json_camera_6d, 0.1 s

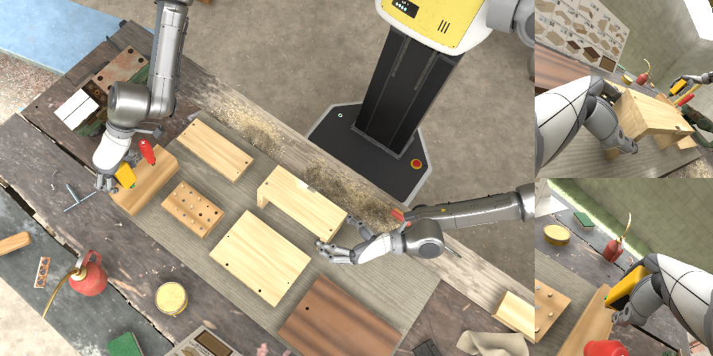R -363 -6 1185, -2 37 93, -61 73 -31, 62, tips 12 12 134, 25 90 136, 7 90 135, -11 43 71. L 168 135 1213, -74 -41 52, 62 -71 32, 85, tips 10 0 134, 25 -103 137, 7 -100 136, -10 -100 132. Base. Camera 2055, 2 -40 -92
{"right": {"position": [-0.363, -0.006, 1.185], "rotation": [0.794, 0.569, -0.212, -0.607, 0.732, -0.309], "gripper": 0.062, "thumb": [0.012, 0.012, 0.134], "index": [0.025, 0.090, 0.136], "middle": [0.007, 0.090, 0.135], "ring": [-0.011, 0.043, 0.071]}, "left": {"position": [0.168, 0.135, 1.213], "rotation": [-0.242, -0.564, -0.790, 0.622, -0.715, 0.319], "gripper": 0.085, "thumb": [0.010, 0.000, 0.134], "index": [0.025, -0.103, 0.137], "middle": [0.007, -0.100, 0.136], "ring": [-0.010, -0.100, 0.132]}, "base": [0.000, 0.000, 0.000]}

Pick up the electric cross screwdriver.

{"right": {"position": [-0.363, -0.005, 1.185], "rotation": [0.795, 0.570, -0.210, -0.607, 0.732, -0.310], "gripper": 0.062, "thumb": [0.012, 0.011, 0.134], "index": [0.025, 0.090, 0.136], "middle": [0.007, 0.090, 0.135], "ring": [-0.010, 0.043, 0.072]}, "left": {"position": [0.169, 0.136, 1.213], "rotation": [-0.241, -0.565, -0.789, 0.623, -0.714, 0.321], "gripper": 0.070, "thumb": [0.004, -0.047, 0.128], "index": [0.025, -0.085, 0.139], "middle": [0.006, -0.082, 0.134], "ring": [-0.010, -0.093, 0.132]}, "base": [0.000, 0.000, 0.000]}
